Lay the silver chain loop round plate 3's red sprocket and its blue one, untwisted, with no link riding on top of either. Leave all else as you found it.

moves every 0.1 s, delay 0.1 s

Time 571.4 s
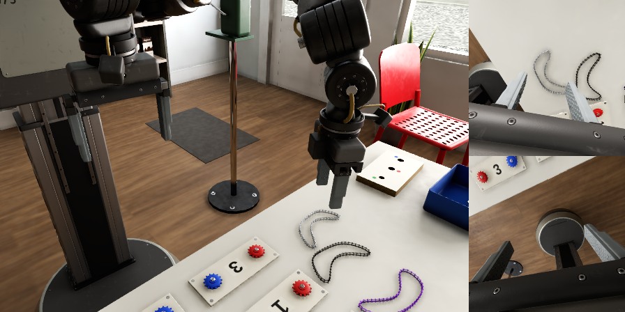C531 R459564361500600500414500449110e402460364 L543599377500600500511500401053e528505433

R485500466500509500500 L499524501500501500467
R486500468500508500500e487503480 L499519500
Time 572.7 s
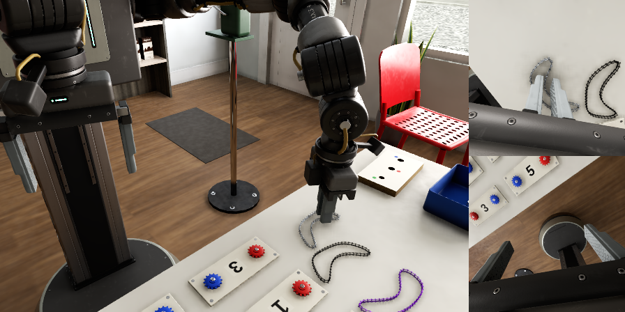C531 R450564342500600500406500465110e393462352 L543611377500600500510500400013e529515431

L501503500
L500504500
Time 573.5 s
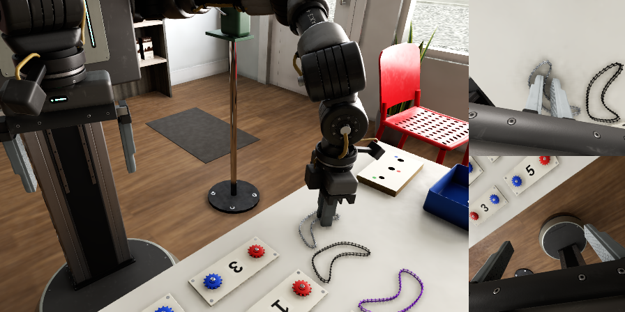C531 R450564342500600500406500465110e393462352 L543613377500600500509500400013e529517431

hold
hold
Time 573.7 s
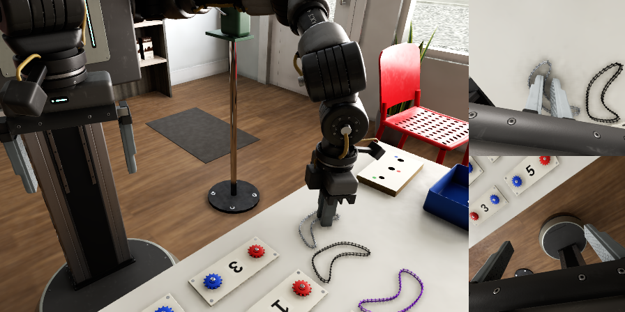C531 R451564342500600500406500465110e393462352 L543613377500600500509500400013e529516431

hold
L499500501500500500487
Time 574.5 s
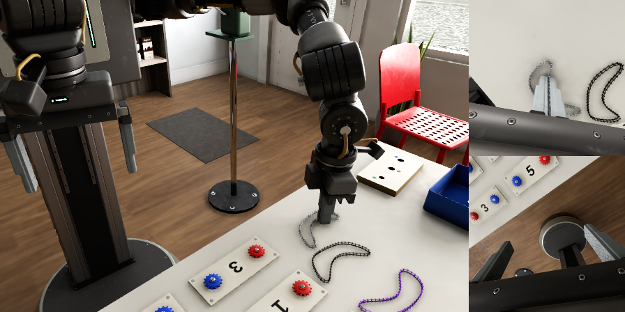C531 R451564342500600500406500465110e393462352 L543613377500600500509500400001e529516431

R497500496500501500500 L498487499
R495500494500502500500 L497478498
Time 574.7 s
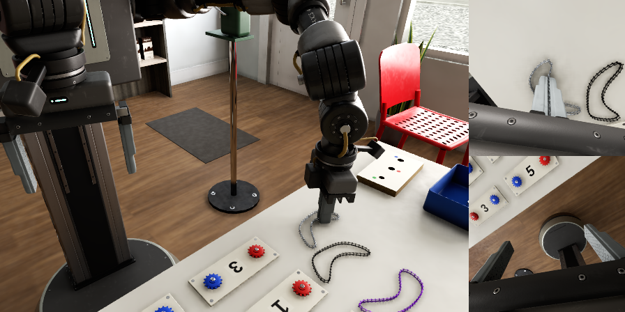C531 R450564342500600500406500465110e393462352 L543612377500600500509500400001e529516431

R494500493500503500500e494503492 L494472497500501500500
R493500491500503500500e492504489 L491464496
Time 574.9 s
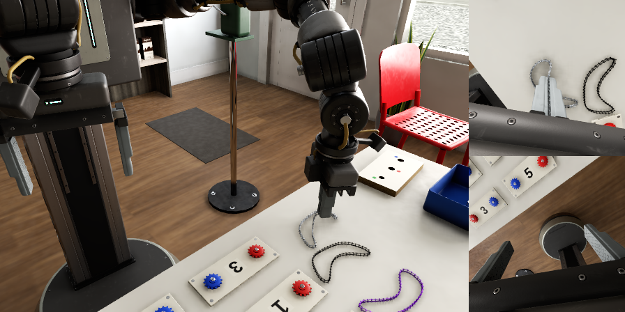C531 R449564341500600500406500466110e392462351 L542607377500600500509500400001e529514432

R492500490500503500500e491504488 L488460495500501500500
R491500488500503500500 L485458494500501500500
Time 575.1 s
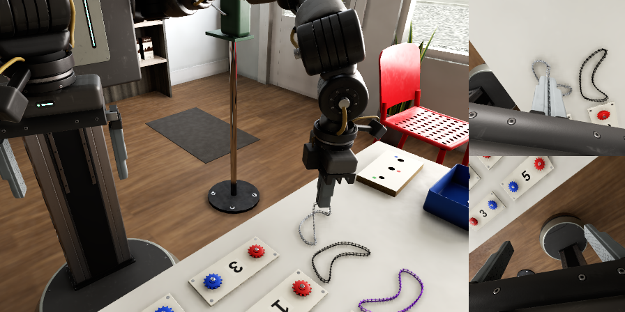C531 R448564339500600500405500468110e391463349 L540600376500600500508500400001e529509432

R491500488500503500500 L482460493500502500500
R491499487500503500500 L477462491500502500500
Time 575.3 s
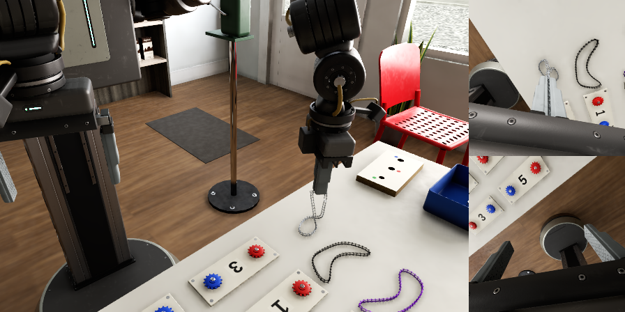C531 R446564336500600500405500470110e389463347 L537592375500600500507500400001e528504433

R491500487500504500500 L473466489501502500500
R491500487500504500500 L468473488501502500500
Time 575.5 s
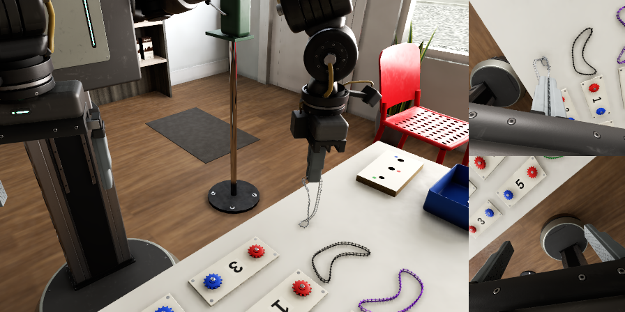C531 R444564334500600500404500472110e387463346 L532584373500600500506500400001e526499432

R491500487500504500500e491504491 L465479487500502500500e484480489
R491500488500503500500e490505489 L464486487500502500500e483480489
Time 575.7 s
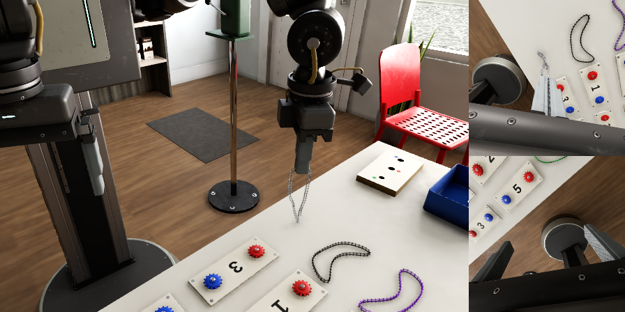C531 R443564331500600500403500475110e386464344 L526579370500600500504500400001e524495430

R492500489500503500500e491505489 L467491488500502500500e484486488
R493500490499503500500e493503493 L472496490
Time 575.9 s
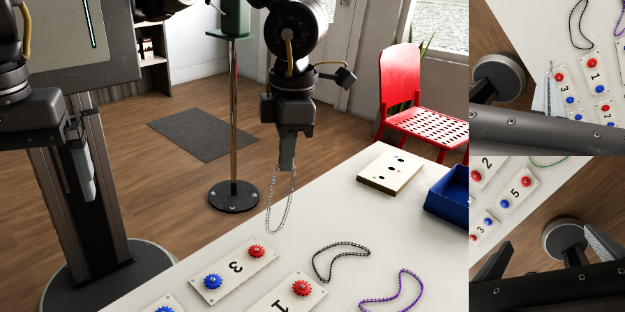C531 R441564329500600500403500477110e384465342 L519576368501600500503500400001e520491428

R494500491500503500500 L478500492
R495500494 L485502495
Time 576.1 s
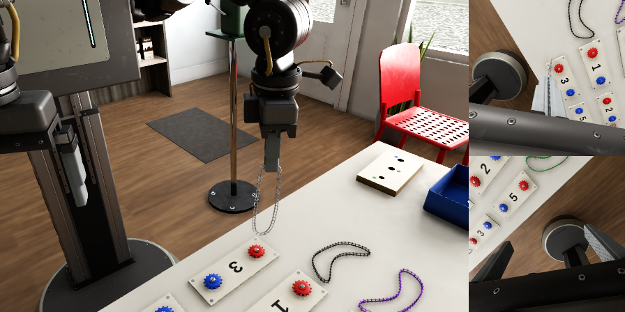C531 R439564327500600500402500480110e382465340 L513576366501600500502500400001e518489426

R496500496500501500500 L490502497
R498500498 L495501499
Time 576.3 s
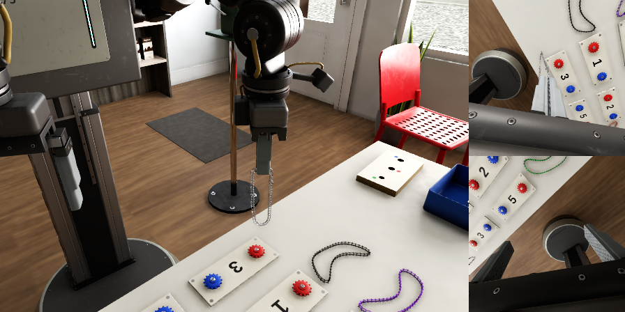C531 R438564325500600500402500481110e381466339 L510576365500600500502500400001e516490424

R499499499
hold
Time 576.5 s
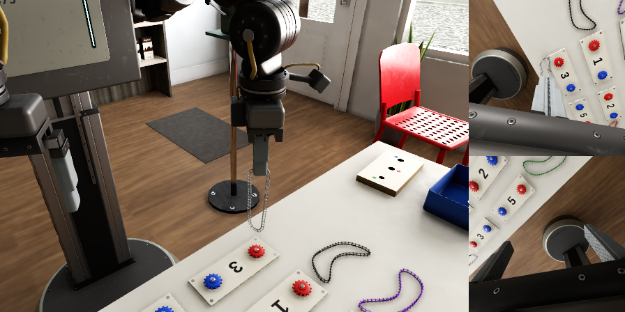C531 R438564325500600500402500481110e381466339 L510576365500600500502500400001e516490424

hold
hold
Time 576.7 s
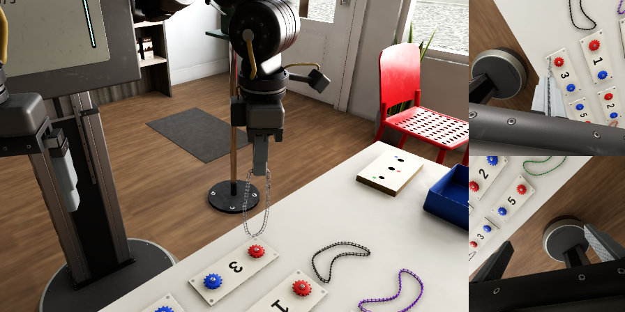C531 R438564325500600500402500481110e381466339 L510576365500600500502500400001e516490424

hold
hold
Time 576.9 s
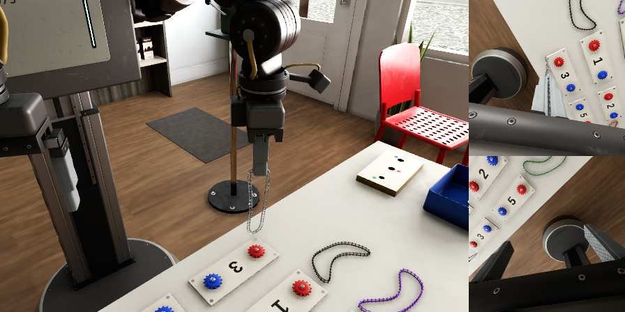C531 R438564325500600500402500481110e381466339 L510576365500600500502500400001e516490424

hold
hold
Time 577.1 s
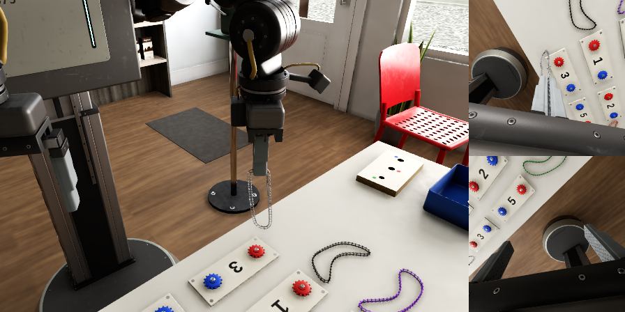C531 R438564325500600500402500481110e381466339 L510576365500600500502500400001e516490424

hold
hold
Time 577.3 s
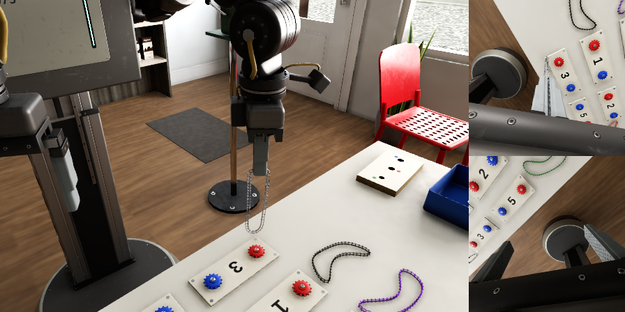C531 R438564325500600500402500481110e381466339 L510576365500600500502500400001e516490424

hold
hold
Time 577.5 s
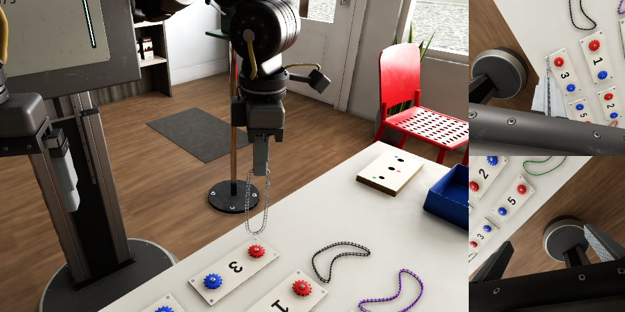C531 R438564325500600500402500481110e381466339 L510576365500600500502500400001e516490424

hold
hold
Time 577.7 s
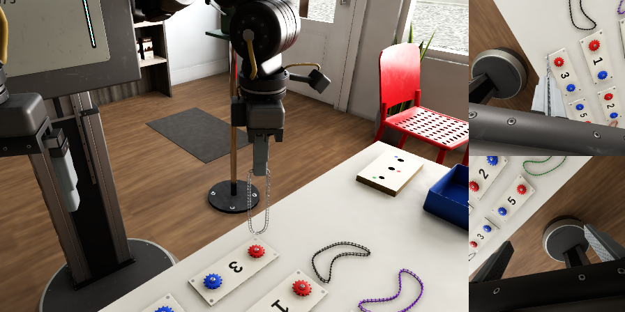C531 R438564325500600500402500481110e381466339 L510576365500600500502500400001e516490424

hold
R500500500
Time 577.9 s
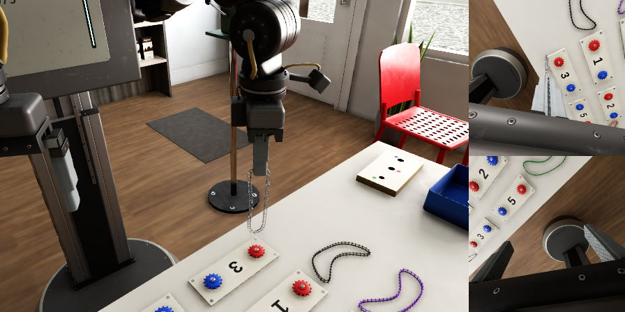C531 R438564325500600500402500481110e381466339 L510576365500600500502500400001e516490424

hold
hold
